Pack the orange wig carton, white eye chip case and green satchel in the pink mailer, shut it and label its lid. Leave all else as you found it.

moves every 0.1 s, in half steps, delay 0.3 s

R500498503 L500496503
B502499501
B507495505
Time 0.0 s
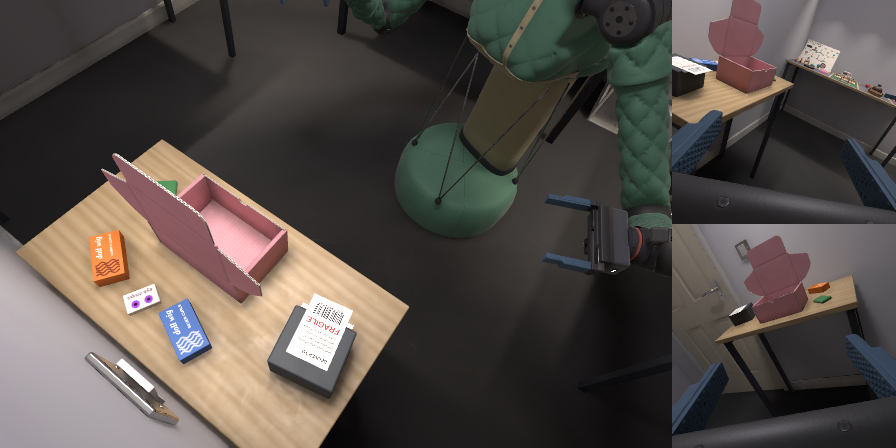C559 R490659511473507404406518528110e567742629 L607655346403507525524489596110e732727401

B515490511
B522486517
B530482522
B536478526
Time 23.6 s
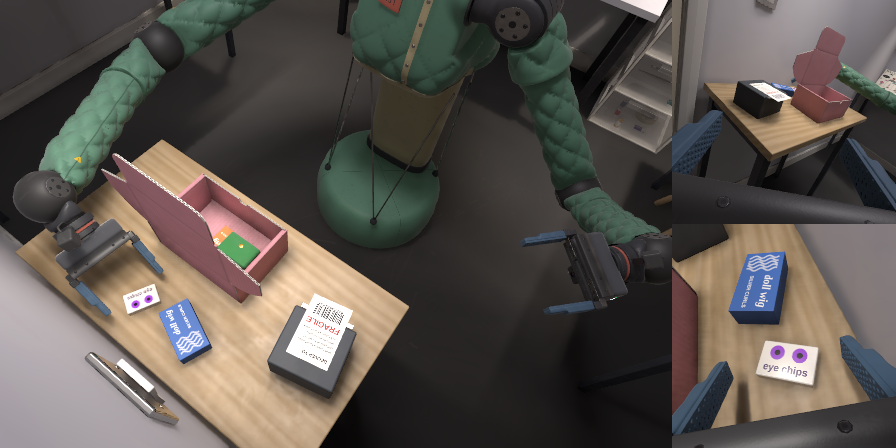C559 R420687322557564449434500425100e404670475 L595655322401507485484489598110e690727422

R509520492500504500500
R511528491500504500500
R509524492500504500500
R508514496
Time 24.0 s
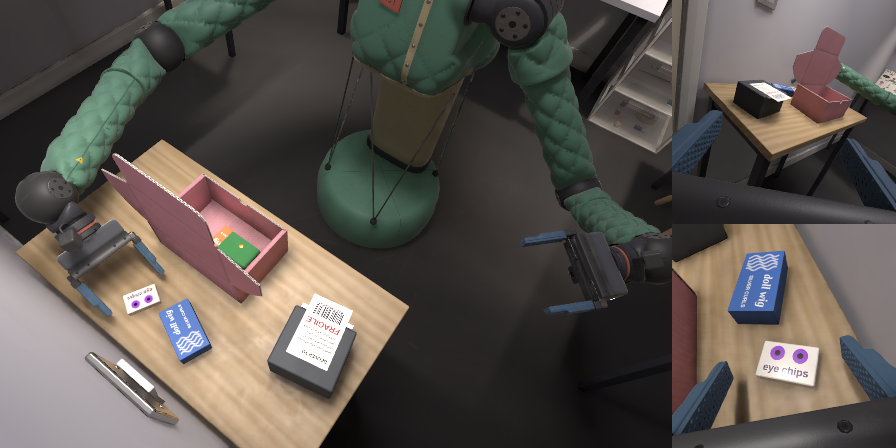C559 R421690321557564448432500426100e405671474 L595655322401507485484489598110e690727422

hold
hold
R499496504500500500460
R500498503500500500460
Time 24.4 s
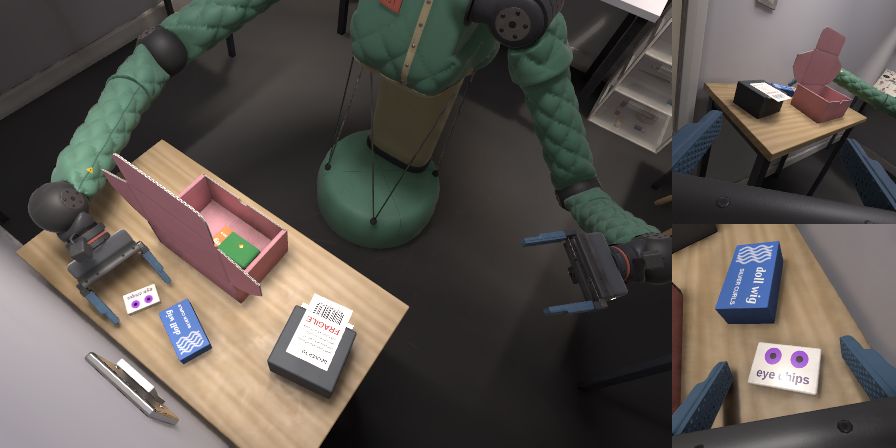C559 R423693320556564447431500427100e406673474 L595655322401507485484489598110e690727422

R499498502500500500460
R500496503500500500464
R500496503
R500496503
hold
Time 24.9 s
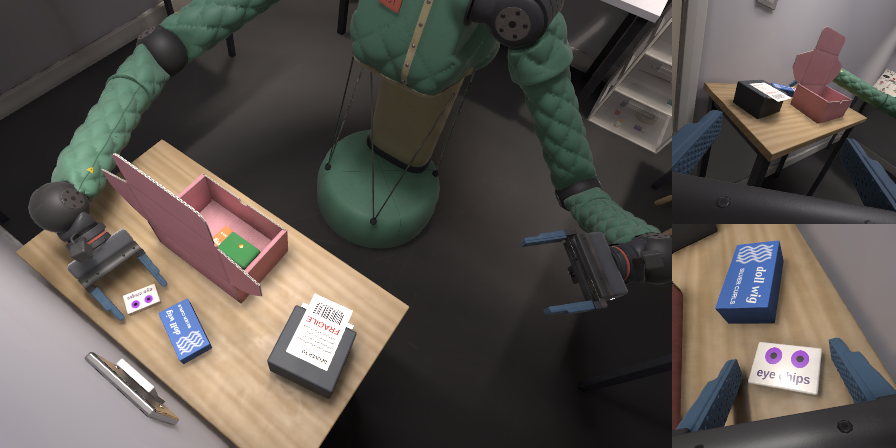C559 R423694320556564448431500427061e406673474 L595655322401507485484489598110e690727422

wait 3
R497470503499500502500
R493442505499502502500
R477410509492508504500
R462396518488514505500
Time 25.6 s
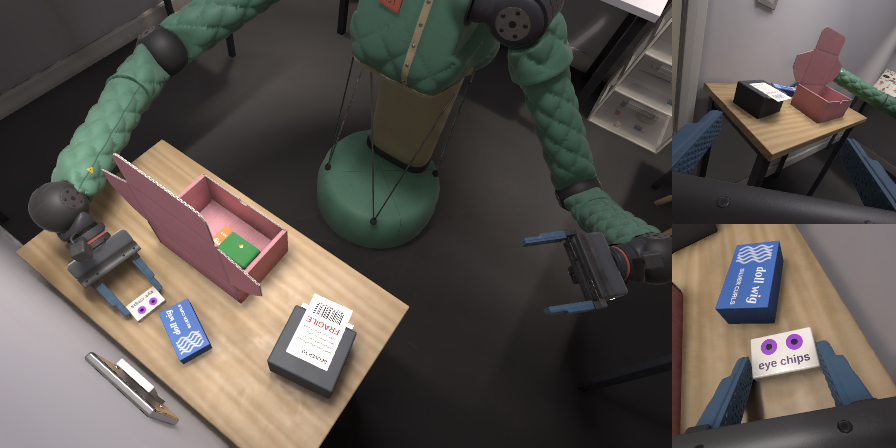C559 R423693320556564448431500427059e406672474 L595655322401507485484489598110e690727422

R450384529485516508500
R454384537487516510500
R457386548488514511500
R465392557491510511500
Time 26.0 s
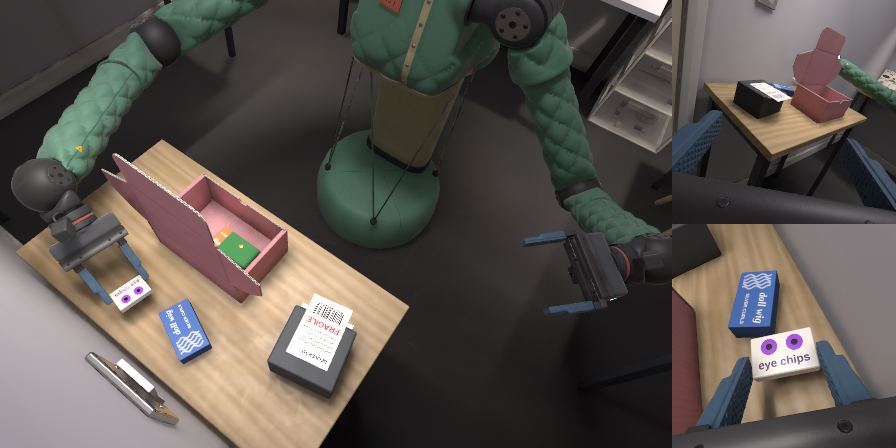C559 R417676322550563440427494432059e400665480 L595655322401507485484489598110e690727422

R475398570495506509500
R484404581496504507500
R495410593498500509500
R511422598502496507500
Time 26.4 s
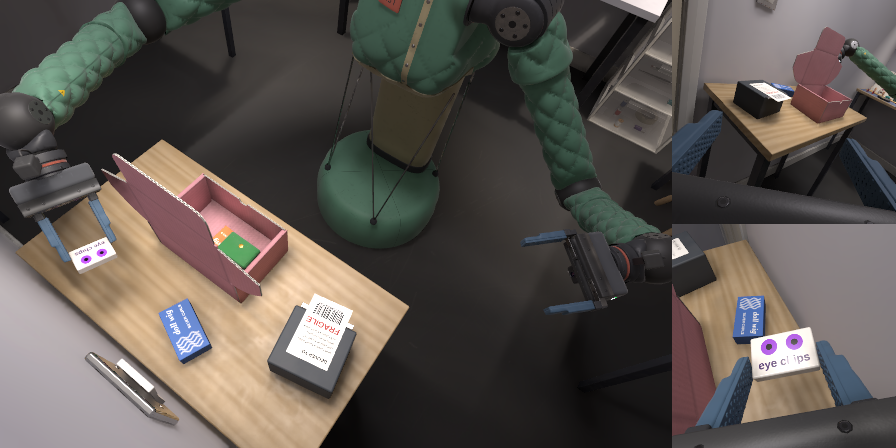C559 R409651334539562432422483440059e392656491 L595655322401507485484489598110e690727422

R535436602506490505500
R556458599510486503500
R584486583513482500500
R603514558513480497500
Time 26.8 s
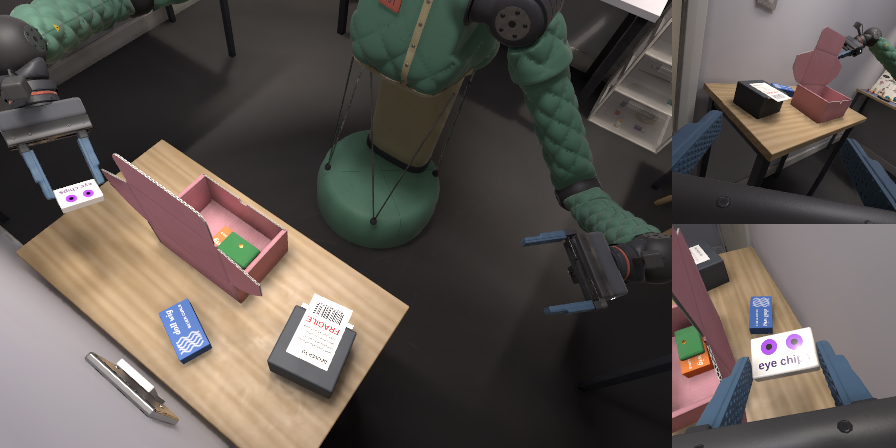C559 R410636350536564432423479440059e386649506 L595655322401507485484489598110e690727422

R612540526512480495500
R613554499512480492500
R610564475509484489500
R603564461507488488500
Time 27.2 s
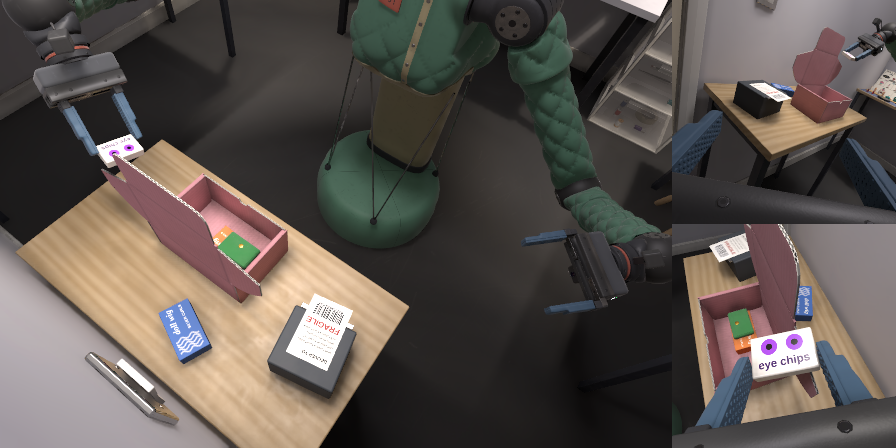C559 R427635365543569442431483430059e385649510 L595655322401507485484489598110e690727421

R592564452505490488500
R587564445503492490500
R580562439502494488500e539540428
R574558440501494490500
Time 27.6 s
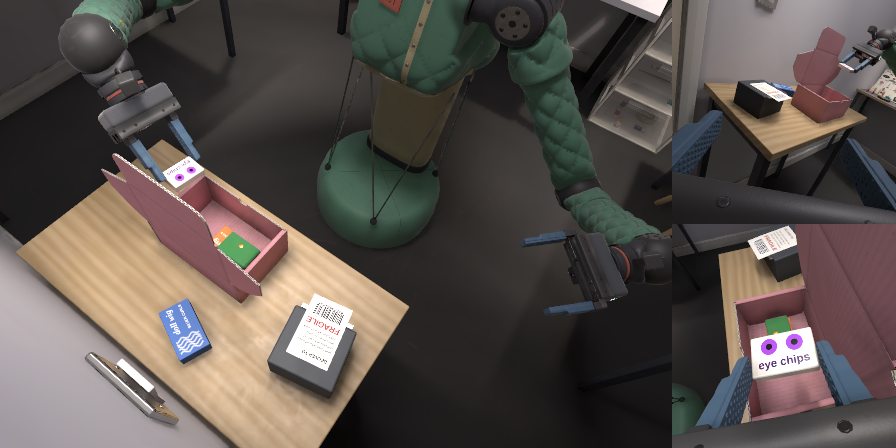C559 R449648359553569451438493422059e390657498 L595655322401507485484489598110e690727421

R562548448501496493500
R542532465500498494500
R523514482
R505504497
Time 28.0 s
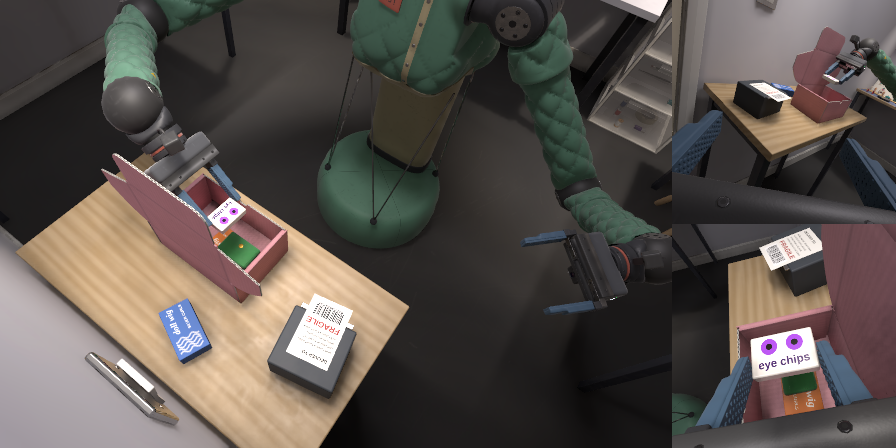C559 R466662345561565455442499419059e397665485 L595655322401507485484489598110e690727422

R499496502500500500500
hold
R499498504
R489508509
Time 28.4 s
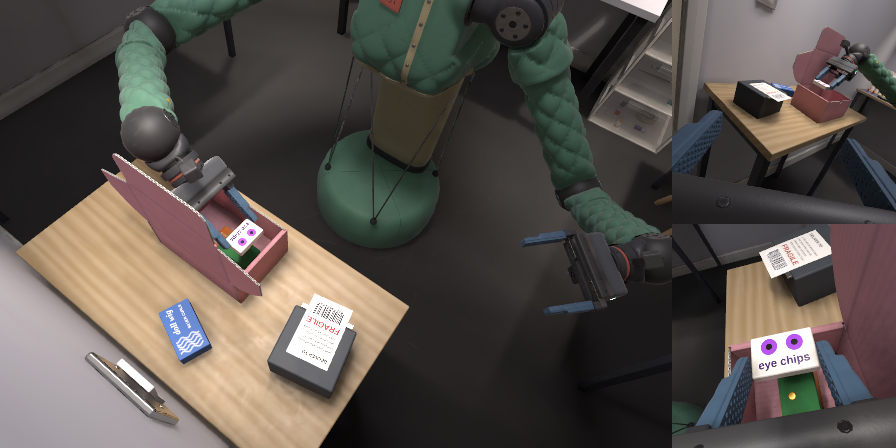C559 R469665342562564455442500419059e399666482 L595655322401507485484489598110e690727422

R480520515
R483542511
R492558506
R500558503
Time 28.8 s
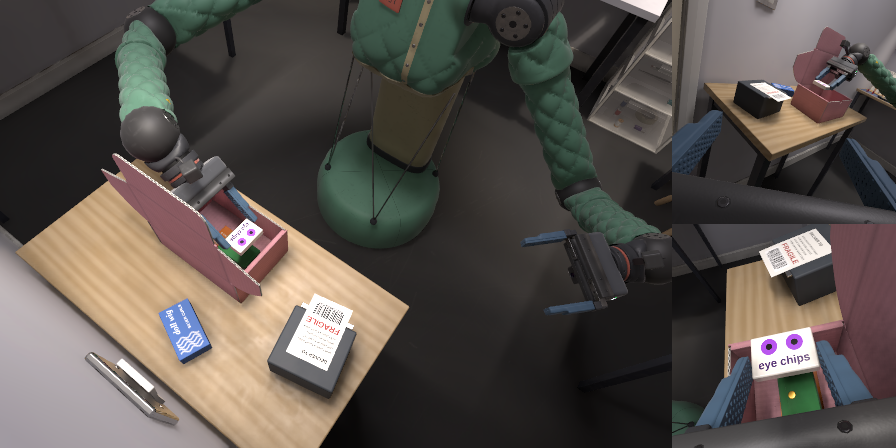C559 R468666343562565456442500419059e398667484 L595655322401507485484489598110e690727422

R500544503
R499532502
R497524503500500500514
R500512503
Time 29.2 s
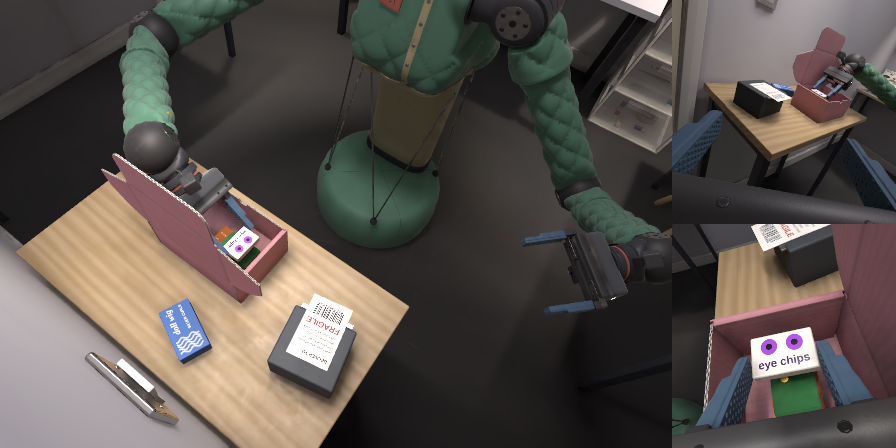C559 R466677344562564456442500419059e399673487 L595655322401507485484489598110e690727422

R500502503
hold
hold
hold
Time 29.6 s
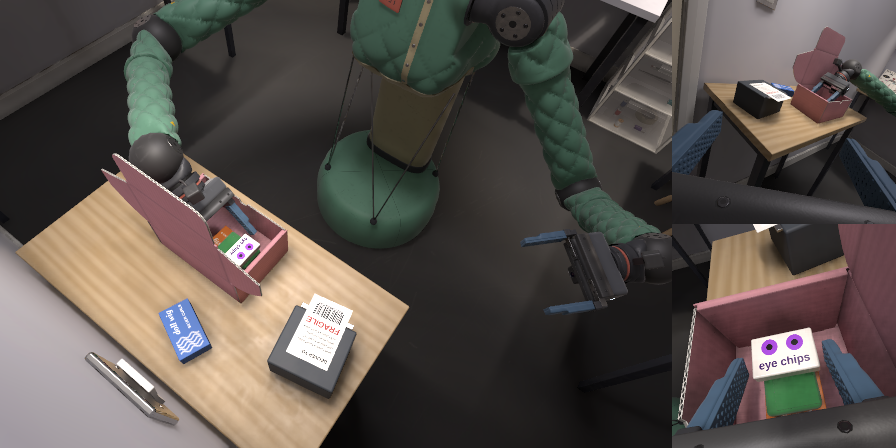C559 R466682344562564456442500419073e400675487 L595655322401507485484489598110e690727422

R497474503 L475492502498504493500
R494448508 L446488502494508485460
R481422523502498504500 L415480502492512475460
R467416543507496511467 L398476503490516471460
R453412560512494520500 L388468503490516468460
